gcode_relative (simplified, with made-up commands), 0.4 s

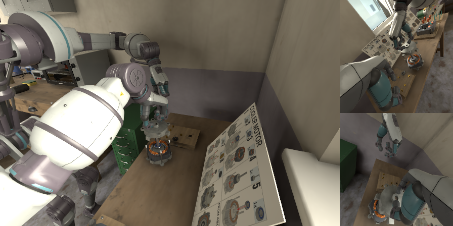R 599 112 179, -1 -4 -100, 45 89 -4, 11, tips 24 35 134, 27 78 136, 8 55 79. L 539 328 192, -1 0 -100, -76 64 1, 9, tips 24 -37 133, 26 -79 135, 8 -54 93. Base. Camera 811 -359 535, -27 82 -51, 96 28 -4

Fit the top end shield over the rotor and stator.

T1 G91 G1 X0.4 Y3.3 Z-13.9 A0.2 B0.3 C0.0 S0.0
T2 G91 G1 X0.0 Y0.0 Z0.0 A0.0 B0.0 C0.0 S7.8
